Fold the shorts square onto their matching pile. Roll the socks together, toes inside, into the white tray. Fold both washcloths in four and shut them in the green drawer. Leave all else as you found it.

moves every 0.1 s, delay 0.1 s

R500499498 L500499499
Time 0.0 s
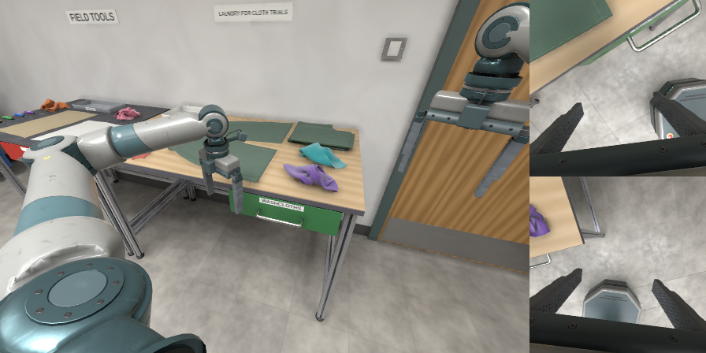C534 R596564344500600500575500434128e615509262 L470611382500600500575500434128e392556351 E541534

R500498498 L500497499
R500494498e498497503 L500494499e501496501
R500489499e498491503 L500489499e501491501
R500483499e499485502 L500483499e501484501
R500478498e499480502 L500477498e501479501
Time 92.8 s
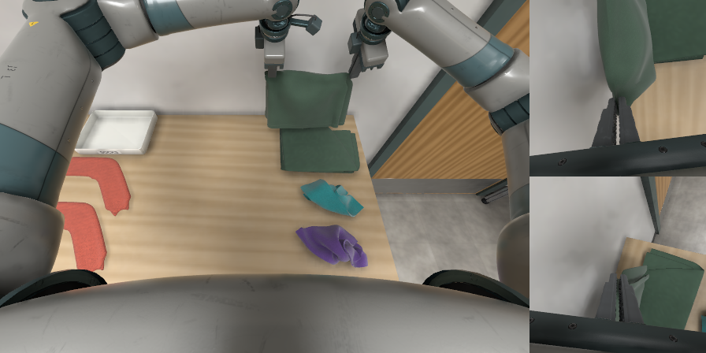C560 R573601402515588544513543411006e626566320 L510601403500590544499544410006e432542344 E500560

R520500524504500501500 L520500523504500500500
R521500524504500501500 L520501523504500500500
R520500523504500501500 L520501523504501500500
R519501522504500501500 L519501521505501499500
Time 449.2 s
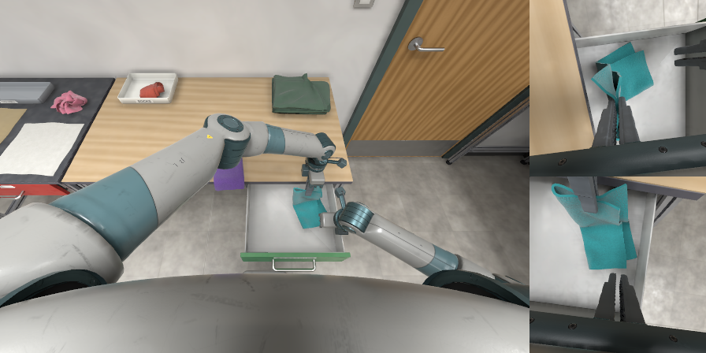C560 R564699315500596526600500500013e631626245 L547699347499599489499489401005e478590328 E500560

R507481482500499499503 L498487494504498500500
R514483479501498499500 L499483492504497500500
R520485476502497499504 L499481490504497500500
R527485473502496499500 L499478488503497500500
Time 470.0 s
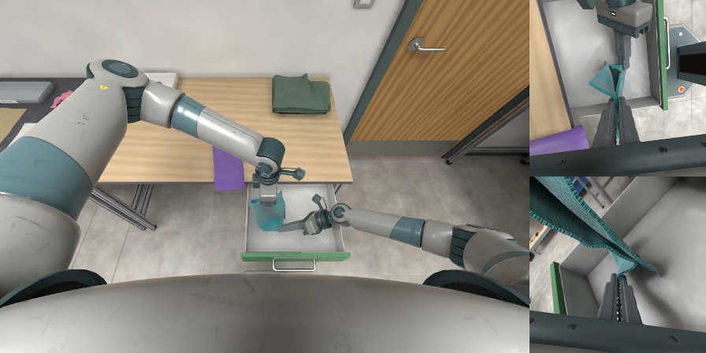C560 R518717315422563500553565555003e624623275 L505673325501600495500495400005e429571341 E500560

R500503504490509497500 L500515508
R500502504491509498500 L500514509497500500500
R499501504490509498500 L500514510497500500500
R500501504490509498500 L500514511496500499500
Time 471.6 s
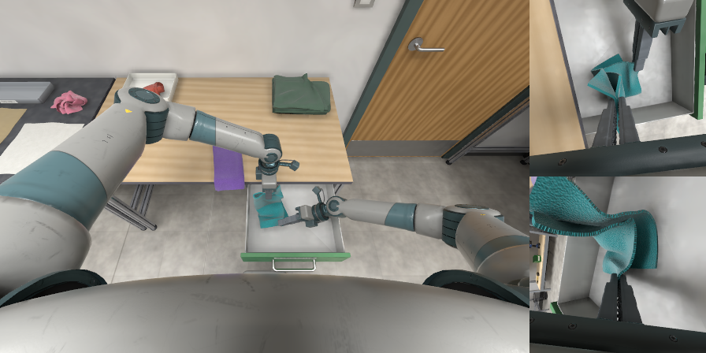C560 R519721322427569500568573508003e621619285 L507695342500599488500488401005e435583337 E500560

R499499504497504499500 L499515512
R499500504497503499500 L500513510504500499500
R500499503497503500500 L500511509
R500500502 L500508506503500500500
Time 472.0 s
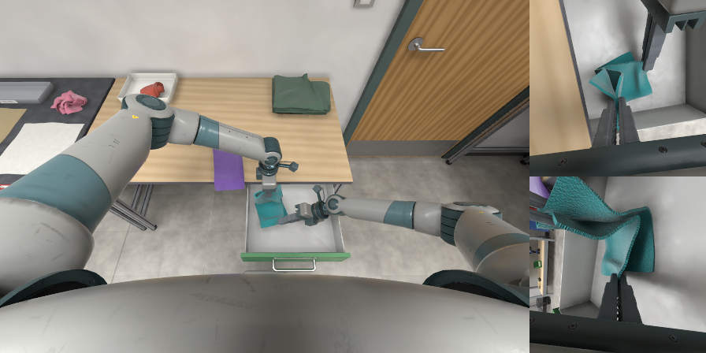C560 R519721323428569500569572502003e621619287 L507700346501600492500492400005e437586336 E500560

R500500501 L499506504502500500500
L500503502502500500500
hold
hold
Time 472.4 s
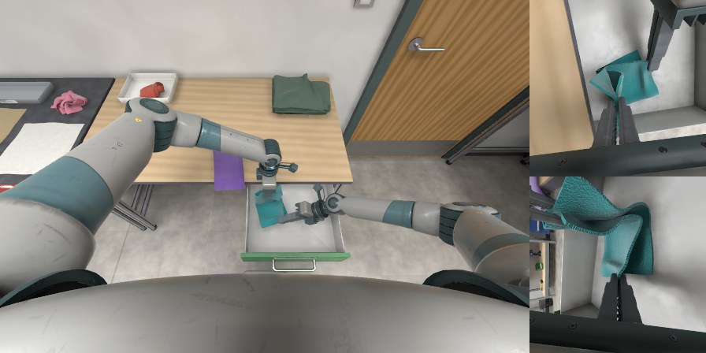C560 R519721324428569500569572500003e620619286 L507703347500600495500495400005e438588335 E500560

hold
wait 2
R500499500500499499500
R502499501500498499500
R504499502500496499500
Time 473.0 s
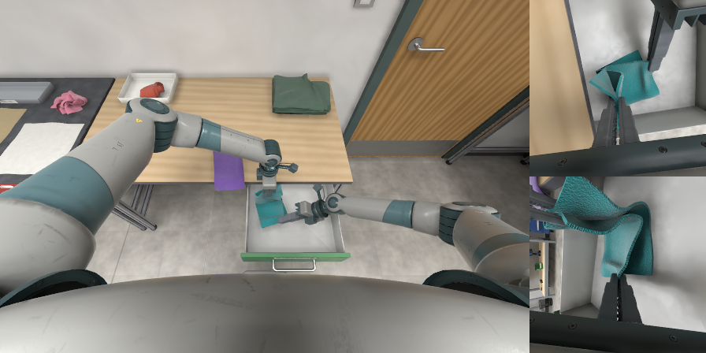C560 R519721325428569499569572501003e620619287 L507703348500600495500495400005e438588335 E500560

R507500503499495499500
R508500504499493499500
R509501506500492499500
R508501506500492499500
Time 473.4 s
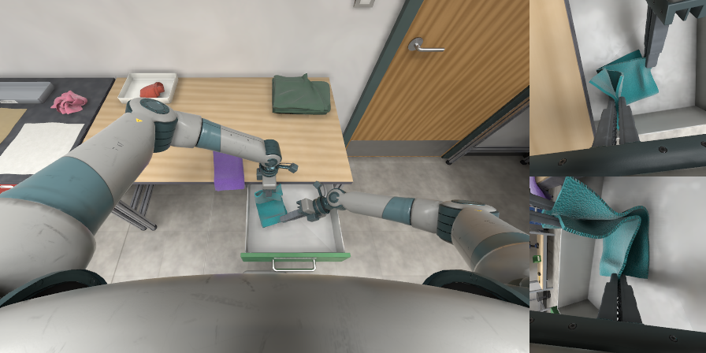C560 R522722326429570493570571507003e619619288 L507703348500600495500495400005e438588335 E500560

R508502505500492499500
R506502505500493499500
R505503504500493499500
R505505504500494499500
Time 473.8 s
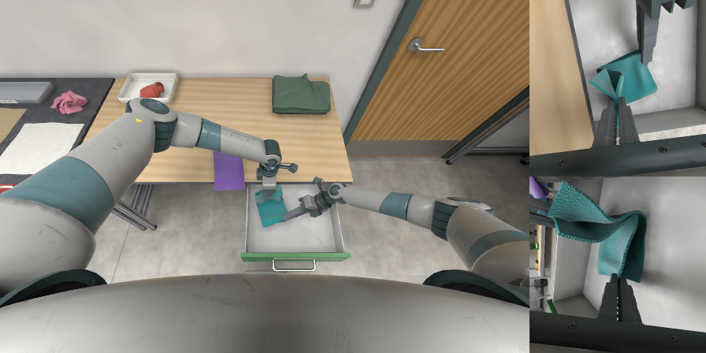C560 R524723328430570488569571512003e617620290 L507703348500600495500495400005e438588335 E500560

R504507505501494498500
R504508505501494498500
R503507504501494499500
R503506502500495499500
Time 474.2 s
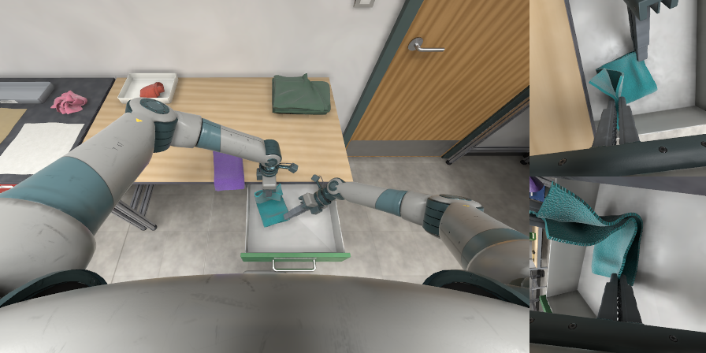C560 R526725330432571483569570517003e613621292 L507703348500600495500495400005e438588335 E500560

R501505501
hold
hold
hold
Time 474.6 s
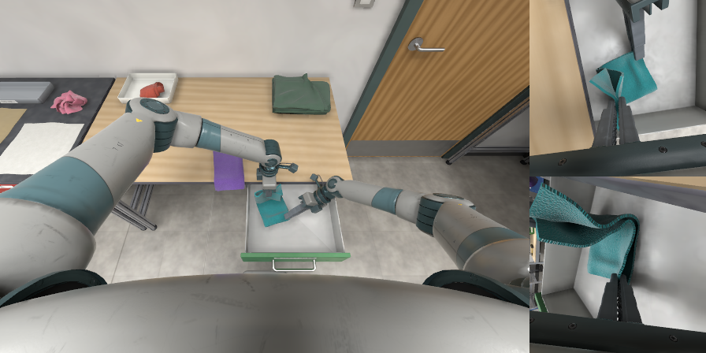C560 R527727330433572481569570519003e611621293 L507703348500600495500495400005e438588335 E500560

hold
R500499498
hold
R501498496
R501498496501499500510
R501498497501499500504
R500498498500500500497
